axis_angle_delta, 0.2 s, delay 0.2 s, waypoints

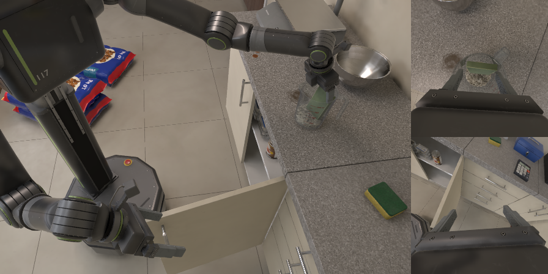R 627 -152 535, 47 52 -71, 88 -32 35, 110. L 715 524 506, 19 31 -93, 86 -51 0, 76. Camera 836 -287 1175, -37 50 -79, 80 60 0

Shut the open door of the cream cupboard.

right position: 0.0 0.0 0.0
left position: -0.4 -2.3 5.3; rotation: 0.76 -0.43 -0.49 6.3; gripper: 6.4
